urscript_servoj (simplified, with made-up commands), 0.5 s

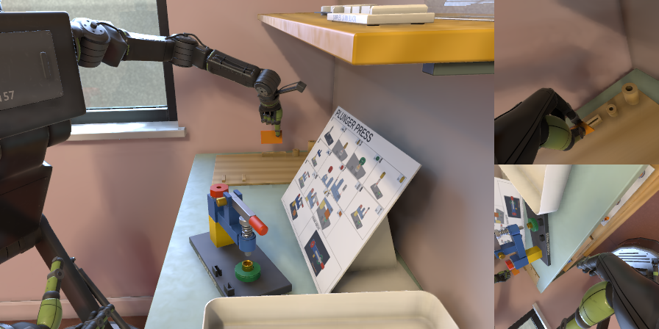R joints 21 32 -12 68 -80 97 -125, 417 -187 102, -41 90 17, 33 32 -89, 96, tips 15 -12 123, 21 106 124, 4 106 125, -13 107 122, -28 104 102. L joints 49 79 -67 76 48 -85 121, 367 682 109, 7 7 -100, 42 -91 -4, 0, tips 15 -41 124, 17 -54 125, 7 -45 64, -10 -41 57, -22 -41 52. Torso joints 459. Base. Camera 888 -500 504, -45 82 -37, 88 47 -3
right: servoj([0.3702, 0.5544, -0.2171, 1.1921, -1.4005, 1.6933, -2.1764])
right: rq_move(0)
right: set_thumb([0.015, -0.012, 0.123])
right: set_index([0.021, 0.106, 0.124])
right: set_middle([0.004, 0.106, 0.125])
right: set_ring([-0.013, 0.107, 0.122])
right: set_little([-0.028, 0.104, 0.102])
left: servoj([0.8585, 1.3730, -1.1613, 1.3229, 0.8452, -1.4777, 2.1043])
left: rq_move(255)
left: set_thumb([0.015, -0.041, 0.124])
left: set_index([0.017, -0.054, 0.125])
left: set_middle([0.007, -0.045, 0.064])
left: set_ring([-0.010, -0.041, 0.057])
left: set_little([-0.022, -0.041, 0.052])
set_torso([0.459])
set_base([0.000, 0.000, 0.0000])

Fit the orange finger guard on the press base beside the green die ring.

right: servoj([0.3708, 0.5540, -0.2176, 1.1923, -1.4013, 1.6927, -2.1754])
left: servoj([0.9258, 1.4026, -1.0877, 1.7354, 0.8334, -1.7531, 2.1741])
left: rq_move(254)
left: set_thumb([0.017, -0.051, 0.120])
left: set_index([0.018, -0.045, 0.122])
left: set_middle([0.007, -0.045, 0.063])
left: set_ring([-0.010, -0.042, 0.056])
left: set_little([-0.021, -0.042, 0.051])
